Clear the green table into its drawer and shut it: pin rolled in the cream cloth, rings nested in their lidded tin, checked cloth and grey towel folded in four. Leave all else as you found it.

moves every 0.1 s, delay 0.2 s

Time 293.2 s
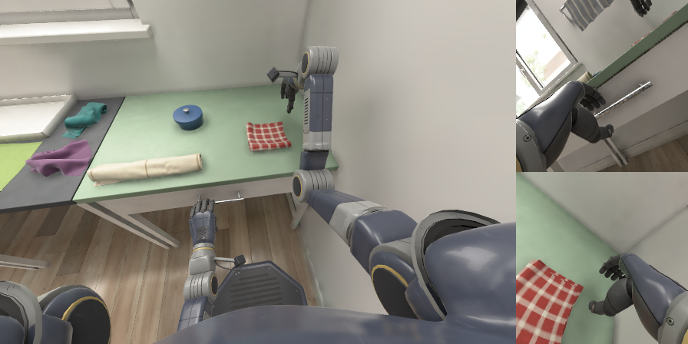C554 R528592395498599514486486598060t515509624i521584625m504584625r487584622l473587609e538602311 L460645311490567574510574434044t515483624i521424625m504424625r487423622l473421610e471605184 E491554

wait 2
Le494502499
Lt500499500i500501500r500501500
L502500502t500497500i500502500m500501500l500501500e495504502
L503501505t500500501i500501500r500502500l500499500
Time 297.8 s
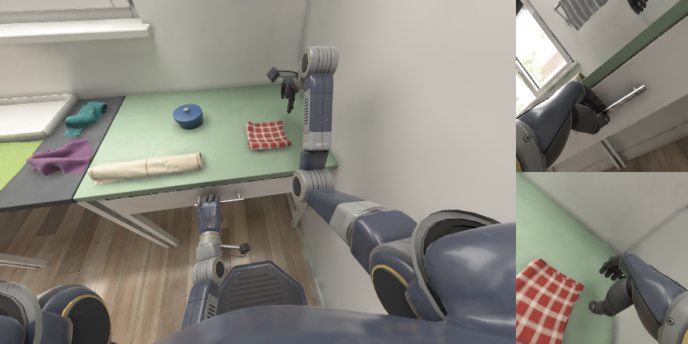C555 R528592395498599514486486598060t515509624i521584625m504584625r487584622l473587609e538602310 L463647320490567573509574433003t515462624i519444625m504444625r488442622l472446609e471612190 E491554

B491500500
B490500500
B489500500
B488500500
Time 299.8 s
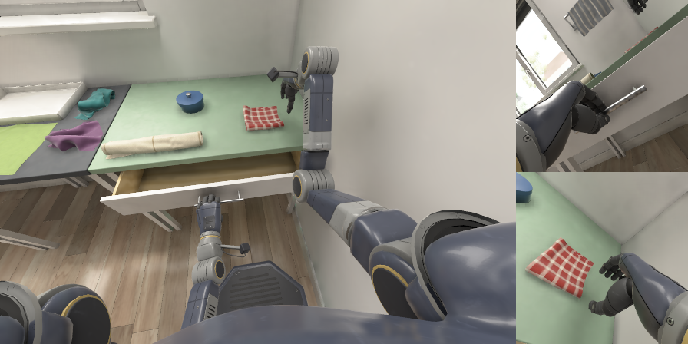C555 R528592395498599514486486598060t515509624i521584625m504584625r487584622l473587609e538602311 L463647320490567573509574433003t515462624i519444625m504444625r488442622l472446609e471612190 E491554

Lt502472487r500505498 B483500500
B484500500
B484500500
B484500500
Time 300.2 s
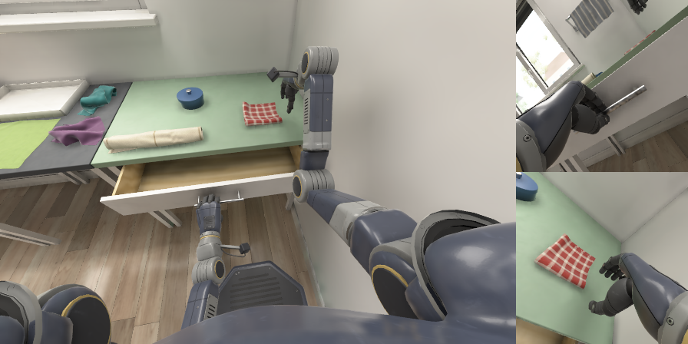C555 R528592395498599514486486598060t515509624i521584625m504584625r487584622l473587609e538602310 L463647320490567573509574433003t515462624i519444625m504444625r487442622l472446609e471612189 E491554

B485500500
B486500500
B486499500
B486499500
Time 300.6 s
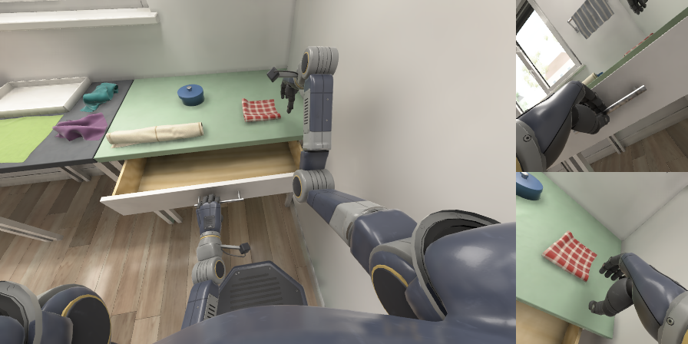C554 R528592395498599514486486598060t515509624i521584625m504584625r487584622l473587609e538602310 L463647320490567573509574433003t515462624i519444625m504444625r487442622l472446609e471612189 E491554

B487500500
B488500500
B489500500
B490500500
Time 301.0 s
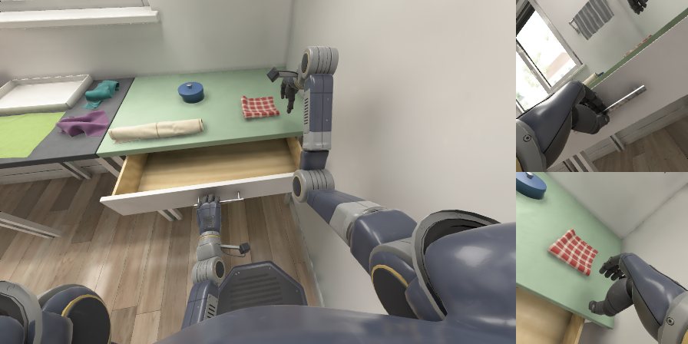C555 R528592395498599514486486598060t515509624i521584625m504584625r487584622l473587609e538602311 L463647320489567573509574433003t515462624i519444625m504444625r487442622l472446609e470612190 E491554

B491500500
B492500500
B493500500
B494500500
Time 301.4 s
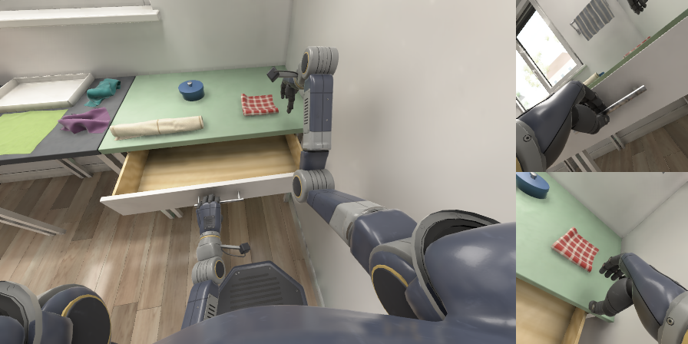C555 R528592395498599514486486598060t515509624i521584625m504584625r487584622l473587609e538602311 L463647320489567573509574433003t515462624i519444625m504444625r487442622l472446609e471612190 E491554

B495500500
B496500500
B497500500
B498500500
